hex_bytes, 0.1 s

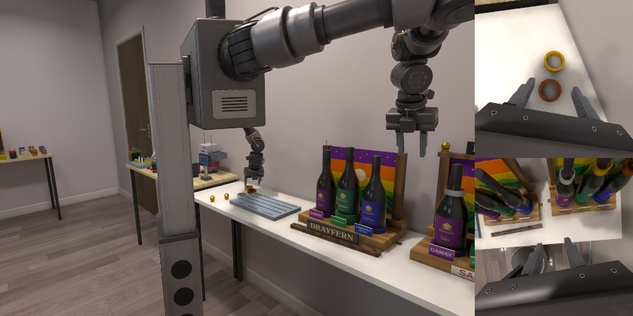R 475 152 785, 24 94 25, 73 0 -69, 41. L 71 481 1665, -9 82 57, 99 0 16, 72. Base. Camera 542, -1 19 98, 100 4 0

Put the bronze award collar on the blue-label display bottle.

800800800800800800A0B7D77EF845800800800586800800800
